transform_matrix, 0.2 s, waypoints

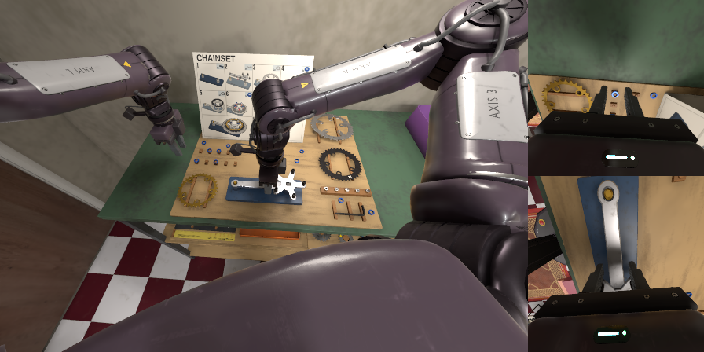R 398 -135 913, 1 0 -100, 92 -39 1, 44. L 621 110 934, 0 0 -100, 92 -39 0, 30. Base. Camera 125 -24 1387, 53 -19 -83, -33 -94 0
right matrix: 0.389 0.921 0.014 0.398 0.921 -0.389 -0.002 -0.135 0.003 0.014 -1.000 0.913; gripper: 0.044
left matrix: 0.388 0.922 0.000 0.621 0.922 -0.388 0.003 0.110 0.003 -0.001 -1.000 0.934; gripper: 0.030
base: 0.000 0.000 0.000

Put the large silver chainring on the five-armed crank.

right matrix: 0.389 0.921 0.014 0.399 0.921 -0.389 -0.005 -0.137 0.000 0.015 -1.000 0.948
left matrix: 0.380 0.925 0.000 0.621 0.925 -0.380 0.003 0.111 0.003 -0.001 -1.000 0.934
